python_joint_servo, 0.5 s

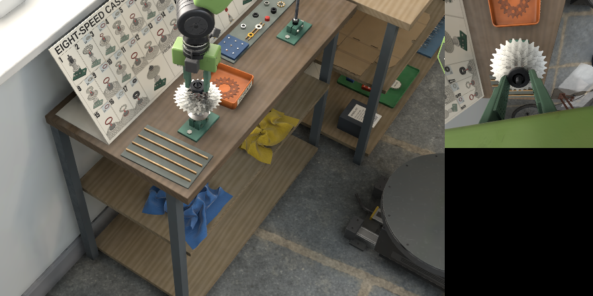R joints 2 43 104 1 33 110, 856 -24 150, 0 1 -100, -92 39 1, 38. Torso joints 661. Base. Camera 931 1212 1427, -7 -63 -78, -99 10 1
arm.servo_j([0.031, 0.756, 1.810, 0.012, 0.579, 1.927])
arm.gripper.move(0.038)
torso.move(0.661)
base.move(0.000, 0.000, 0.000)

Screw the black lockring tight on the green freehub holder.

arm.servo_j([0.032, 0.753, 1.816, 0.011, 0.571, 2.136])
arm.gripper.move(0.029)
